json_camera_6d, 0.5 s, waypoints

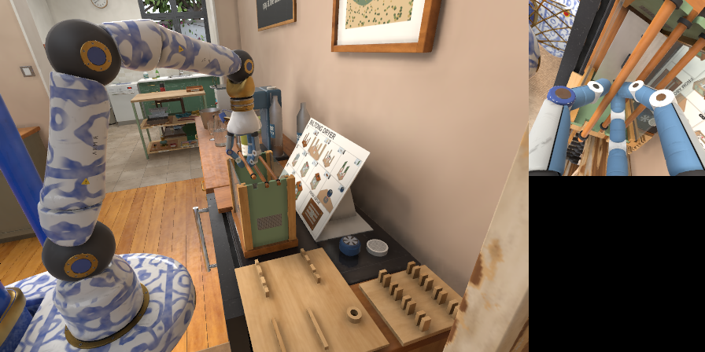R -47 -39 759, 6 89 44, 96 -17 21, 6, tips 0 -16 147, 7 5 146, -6 5 146. Base. Camera 539, -6 -90 -44
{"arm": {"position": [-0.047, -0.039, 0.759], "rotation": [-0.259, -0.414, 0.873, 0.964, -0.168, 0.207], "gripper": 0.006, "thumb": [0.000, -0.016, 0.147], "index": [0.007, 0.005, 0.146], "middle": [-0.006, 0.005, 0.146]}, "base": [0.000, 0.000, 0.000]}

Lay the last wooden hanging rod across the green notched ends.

{"arm": {"position": [-0.044, -0.029, 0.764], "rotation": [-0.258, -0.415, 0.873, 0.964, -0.168, 0.205], "gripper": 0.000, "thumb": [0.000, -0.011, 0.144], "index": [0.003, 0.001, 0.143], "middle": [-0.001, 0.001, 0.143]}, "base": [0.000, 0.000, 0.000]}
